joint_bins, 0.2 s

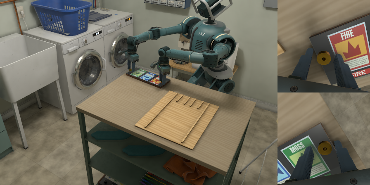R joints 84 4 -74 48 -106 94 24, 603 -37 42, 6 2 -100, 33 -95 0, 40. L joints 101 45 -103 106 -84 83 59, 450 191 41, 0 0 -100, 0 -100 0, 40. Torso joints 308. Base. Camera 1043 1543 875, -25 -81 -53, -95 30 1

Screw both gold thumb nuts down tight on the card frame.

132 115 126 100 133 134 86 93 128 127 128 127 129 129 203 92 128 128 128 128
